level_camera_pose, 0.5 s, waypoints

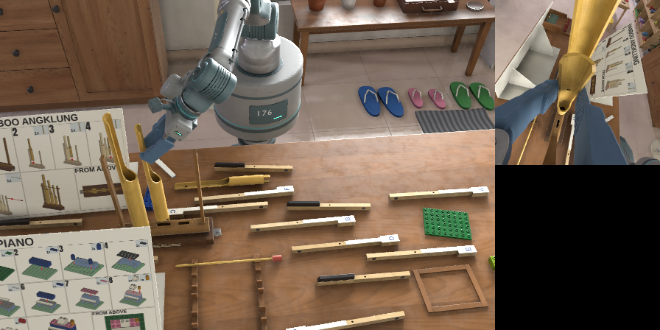R -247 871 890, -67 74 -2, -5 -2 100, 32. Base. Camera 1959, -1 73 69, 100 1 0
R438718472433574498495498600032 B500500500

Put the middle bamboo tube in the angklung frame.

R439718473433574498495498600000
